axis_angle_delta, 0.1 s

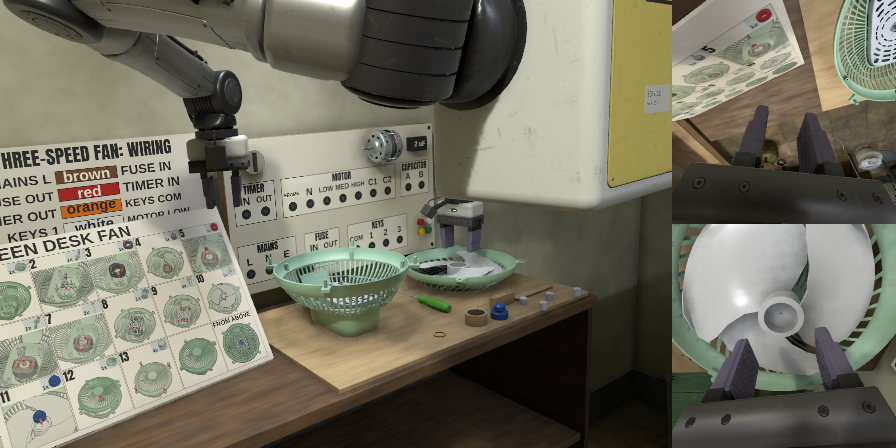R 528 -431 99, 0 0 -100, 100 10 0, 60. L 541 163 293, 0 -1 -100, -56 -83 0, 32. Base. Camera -314 591 431, 77 -60 -20, -62 -78 -6

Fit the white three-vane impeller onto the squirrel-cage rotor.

right position: -0.1 -0.3 -2.4; rotation: -0.15 0.77 0.63 0.1
left position: 0.0 0.0 0.0
